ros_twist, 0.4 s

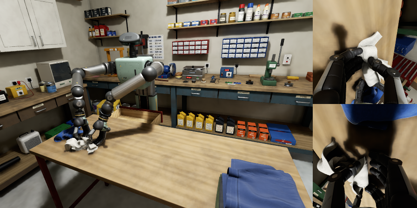R 694 -61 866, 27 14 -95, -96 3 -27, 22, tips 0 -20 144, 23 18 146, 0 20 146, -23 19 146. L 704 58 872, 52 -20 -83, 78 -28 56, 13, tips 0 16 145, 23 -14 146, 0 -14 147, -23 -14 146. Base. Camera 1318 817 1463, -83 -41 -37, -42 91 -5

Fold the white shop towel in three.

right_twist: {linear: {x: -0.001, y: -0.001, z: -0.003}, angular: {x: 0.00, y: 0.00, z: 0.00}}
right_gripper: {position: 0.013}
right_thumb: {thumb_x: 0.000, thumb_y: 0.014, thumb_z: 0.001}
right_index: {index_x: 0.000, index_y: -0.014, index_z: 0.000}
right_middle: {middle_x: 0.000, middle_y: -0.017, middle_z: 0.000}
right_ring: {ring_x: 0.000, ring_y: -0.017, ring_z: -0.002}
left_twist: {linear: {x: 0.000, y: 0.000, z: 0.000}, angular: {x: 0.00, y: 0.00, z: 0.00}}
left_gripper: {position: 0.014}
left_thumb: {thumb_x: 0.000, thumb_y: 0.000, thumb_z: 0.000}
left_index: {index_x: 0.000, index_y: 0.000, index_z: 0.000}
left_middle: {middle_x: 0.000, middle_y: 0.000, middle_z: 0.000}
left_ring: {ring_x: 0.000, ring_y: 0.000, ring_z: 0.000}
cmd_vel: {linear: {x: 0.000, y: 0.000}, angular: {z: 0.000}}
